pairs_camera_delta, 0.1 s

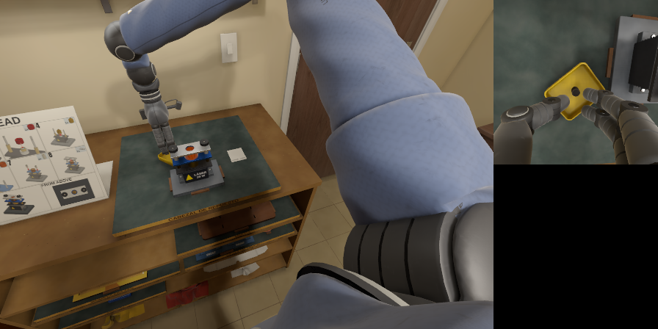R -285 -69 794, 8 77 64, 32 58 -75, 19, tips 0 -21 176, 15 21 178, -15 20 178. Base. Camera 588, 0 -71 -70

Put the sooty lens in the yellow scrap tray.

position x=+2 y=-5 z=-5 rotation rx=+0.2 ry=-0.2 rz=+0.2 grip=+4 thumb thumb_x=+0 thumb_y=-5 thumb_z=+0 index index_x=+0 index_y=+4 index_z=+0 middle middle_x=+0 middle_y=+5 middle_z=+0 | base forward=+0 left=+0 turn_left=+0.0
